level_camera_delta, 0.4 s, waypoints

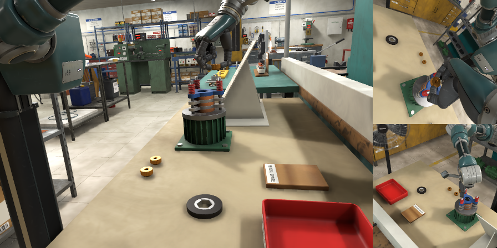R 67 67 693, -1 100 0, -88 -1 -47, 12, tips 18 28 106, 18 64 108, 6 45 63, -10 43 56, -22 42 51. Base. Camera 264, -2 28 96, 100 7 0

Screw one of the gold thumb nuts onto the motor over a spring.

R513499513501484498488t500503498i501495498m500499500r500500500l500500500 B500500500
